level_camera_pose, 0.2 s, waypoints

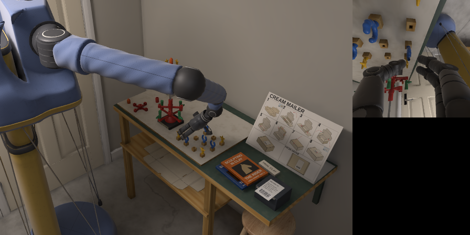R 46 1205 1602, -49 80 36, -70 -11 -71, 26, tips 0 -25 176, 15 24 178, -15 24 178. Base. Camera 1300, 0 57 82, 100 1 0
R512801650451580536430489429026t500500500i500500500m500500500 B500500500

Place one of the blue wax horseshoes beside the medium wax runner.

R512802651452580536430490429026
